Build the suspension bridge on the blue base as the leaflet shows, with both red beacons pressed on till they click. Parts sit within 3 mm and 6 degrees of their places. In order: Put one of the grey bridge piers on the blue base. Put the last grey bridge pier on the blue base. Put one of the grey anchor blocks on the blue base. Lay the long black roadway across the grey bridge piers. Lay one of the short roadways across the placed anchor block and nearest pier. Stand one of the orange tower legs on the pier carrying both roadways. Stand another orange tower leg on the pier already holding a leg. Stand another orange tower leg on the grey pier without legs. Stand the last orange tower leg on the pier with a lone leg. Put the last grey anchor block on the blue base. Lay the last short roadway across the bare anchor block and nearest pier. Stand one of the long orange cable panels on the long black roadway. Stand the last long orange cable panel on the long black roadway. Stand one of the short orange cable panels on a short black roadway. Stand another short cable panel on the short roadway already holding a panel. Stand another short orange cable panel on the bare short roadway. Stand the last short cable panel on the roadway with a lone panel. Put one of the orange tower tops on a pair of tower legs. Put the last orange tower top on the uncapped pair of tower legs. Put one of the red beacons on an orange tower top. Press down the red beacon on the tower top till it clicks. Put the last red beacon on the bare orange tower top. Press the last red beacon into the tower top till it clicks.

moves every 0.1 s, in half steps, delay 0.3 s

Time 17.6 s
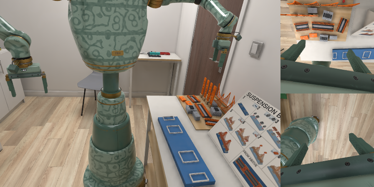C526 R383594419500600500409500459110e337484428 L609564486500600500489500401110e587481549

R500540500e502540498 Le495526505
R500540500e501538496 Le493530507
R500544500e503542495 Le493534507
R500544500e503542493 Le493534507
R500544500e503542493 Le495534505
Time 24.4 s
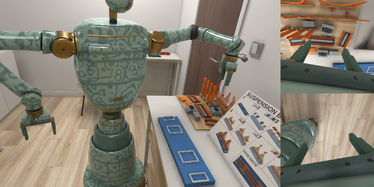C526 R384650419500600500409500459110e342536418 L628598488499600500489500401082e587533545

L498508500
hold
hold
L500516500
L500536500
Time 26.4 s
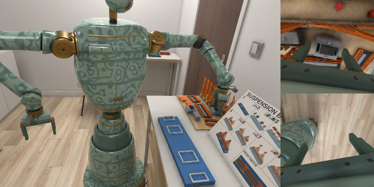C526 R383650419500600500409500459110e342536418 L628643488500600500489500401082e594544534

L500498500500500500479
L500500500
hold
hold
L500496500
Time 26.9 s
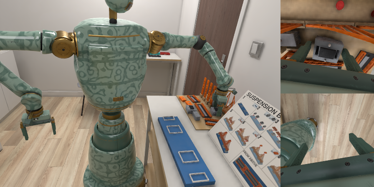C526 R383650419500600500409500459110e342536418 L628645488500600500489500401063e594545533

L500476500500500500497
L500452500
L498444502
L498450500
L500472500
L500490500
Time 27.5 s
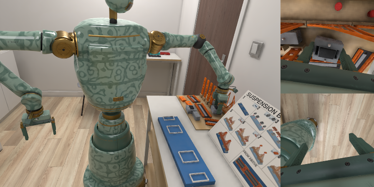C526 R383650419500600500409500459110e342536418 L628639488500600500489500401063e593541536

hold
hold
L483500482500508500500
L463500461500516500500
L442498438500526500500
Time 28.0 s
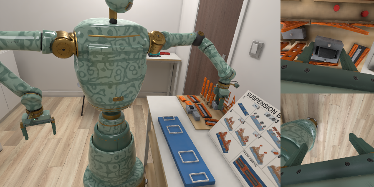C526 R383650419500600500409500459110e342536418 L628634488500600500489500401063e592540538

L427498425500532500500
L417500414500536500500
L415500412500536500500
L417500410500536500500
L416500408500538502500e517540441
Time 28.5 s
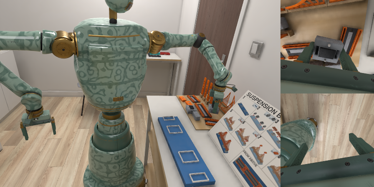C526 R383650419500600500409500459110e342536418 L613633472501600500466500406063e594543533

L420500405498538502500e515540429
L424498403498538500500e511540419
L428500402500538500500e508540410
L431500398500538500500e502538400
L435500397500538500500
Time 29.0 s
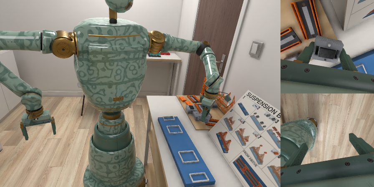C526 R383650419500600500409500459110e342536418 L592633448501600500436500423063e598554516

L437498395498538500500
L440498394498538500500
L444500391498536500500
L446500389500538500500
L448498391500538500500
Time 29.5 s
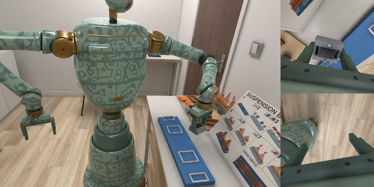C526 R383650419500600500409500459110e342536418 L576633421501600500414500449063e596563489

L451498394498536500500
L456502404498532500500
L469514434498522500500
L484524464498512500500
L496520488
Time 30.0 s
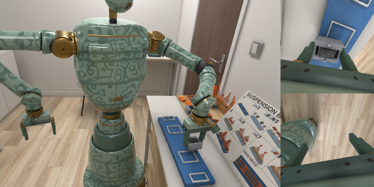C526 R383650419500600500409500459110e342536418 L561634391500600500402500482063e583568462

hold
hold
hold
L500500500
hold
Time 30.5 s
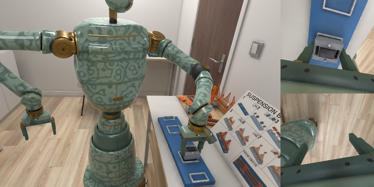C526 R383650419500600500409500459110e342536418 L560637389500600499401500485063e579570458

L498504500498500498500
L496506503
L496506503
L498504500
L500504500
L500506500500502500500
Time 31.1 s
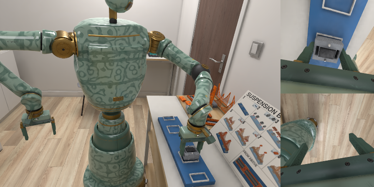C526 R383650419500600500409500459110e342536418 L559638389501600498401500485063e579571458

L500506502
L498508502
L500498500
hold
hold
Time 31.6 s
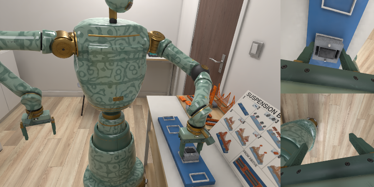C526 R383650419500600500409500459110e342536418 L559640389501600498401501485063e579572458

hold
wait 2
L498498502
L498494502
L498494502
hold
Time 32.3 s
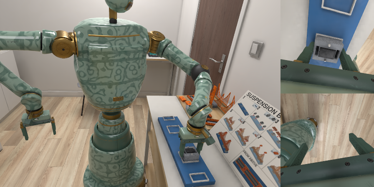C526 R383650419500600500409500459110e342536418 L559639389501600498401500485063e579571458

hold
L500502500
L500506500
L500508500
L500508500
L500508500
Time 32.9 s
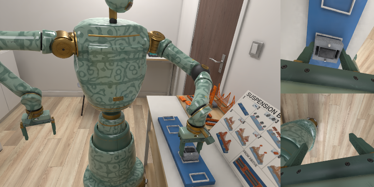C526 R383650419500600500409500459110e342536418 L559639389501600498401500485063e579571458

L498506502
hold
hold
L500502500
hold
